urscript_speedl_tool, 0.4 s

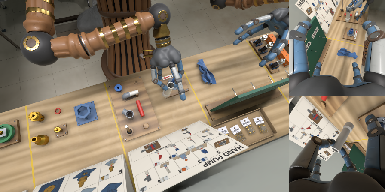R 132 618 262, 24 73 -64, 93 0 36, 24, tips 0 -21 177, 117 0 177, 0 23 178, -116 0 177. L 484 537 409, -63 59 -51, -78 -53 35, 195, tips 0 110 179, 110 0 179, 0 -110 179, -110 0 179. Camera 816, 3 95 32, 100 -3 0

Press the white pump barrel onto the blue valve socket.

speedl(in_tool([0.079, 0.174, -0.089, -0.29, -0.04, -0.30]), a=5) # right
rq_move(243) # right
set_thumb([0.000, 0.000, 0.000]) # right
set_index([0.000, 0.000, 0.000]) # right
set_middle([0.000, 0.000, 0.000]) # right
set_ring([0.000, 0.000, 0.000]) # right
speedl(in_tool([0.000, 0.000, 0.000, 0.00, 0.00, 0.00]), a=5) # left
rq_move(0) # left
set_thumb([0.000, 0.000, 0.000]) # left
set_index([0.000, 0.000, 0.000]) # left
set_middle([0.000, 0.000, 0.000]) # left
set_ring([0.000, 0.000, 0.000]) # left
